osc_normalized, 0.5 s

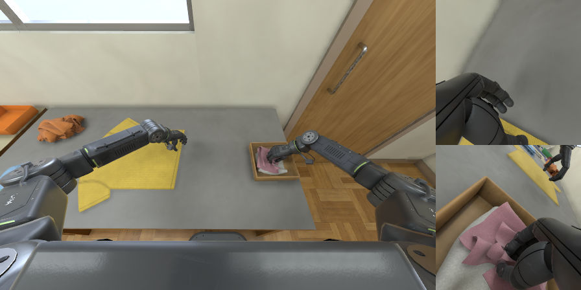R 482 -280 802, 0 5 -100, 9 99 5, 4, tips 14 35 102, 17 51 105, 4 51 105, -11 48 103, -24 49 92. L 540 188 852, -7 5 -100, -82 57 8, 40, tips 12 -13 104, 18 -66 105, 3 -66 105, -11 -65 102, -23 -67 92. Base. Head 0 54. Camera 126 0 1445, 58 0 -82, 0 -100 0

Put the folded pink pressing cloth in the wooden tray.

[-0.017, -0.002, 0.055, 0.000, 0.000, 0.000, 1.00, 0.000, 0.006, -0.005, 0.000, 0.000, 0.000, 0.000, 0.000, 0.000, 0.000, -0.008, 0.001, 0.000, -0.007, 0.000, 0.000, 0.000, 0.000, 0.000, 0.000, 0.000, 0.00, 0.000, 0.000, 0.000, 0.000, 0.000, 0.000, 0.000, 0.000, 0.000, 0.000, 0.000, 0.000, 0.000, 0.000, 0.000, 0.000, 0.000, 0.000, 0.000, 0.000]
